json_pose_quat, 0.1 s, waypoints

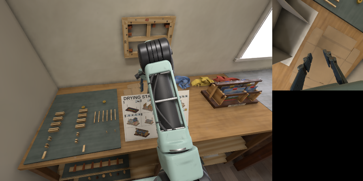R 638 -43 161, 1 0 -100, 70 71 1, 46. Base. Camera 2 123 747, 74 -11 -67, -15 -99 0
{"arm": {"position": [0.638, -0.043, 0.161], "rotation": [0.003, 0.379, 0.925, 0.002], "gripper": 0.046}, "base": [0.000, 0.000, 0.000]}

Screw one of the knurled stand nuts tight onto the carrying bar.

{"arm": {"position": [0.639, -0.043, 0.161], "rotation": [0.000, 0.378, 0.926, -0.002]}, "base": [-0.001, 0.060, 0.000]}
